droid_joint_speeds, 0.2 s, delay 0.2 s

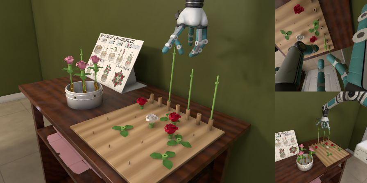R joints 4 61 56 0 63 72, 766 -44 282, -1 0 -100, 24 -97 0, 31, tips 0 -23 146, 113 -37 129, 14 19 146, -14 19 146, -113 -37 129. Torso joints 839. Base. Camera 135 -471 418, 63 69 -37, 75 -66 3

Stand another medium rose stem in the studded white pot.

[0.02, 0.09, -0.07, 0.00, -0.03, -0.02, 0.81, 0.000, 0.000, 0.000, 0.000, 0.000, 0.000, 0.000, 0.000, 0.000, 0.000, 0.000, 0.000, 0.000, 0.000, 0.000, 0.000, 0.000, 0.000, 0.00]
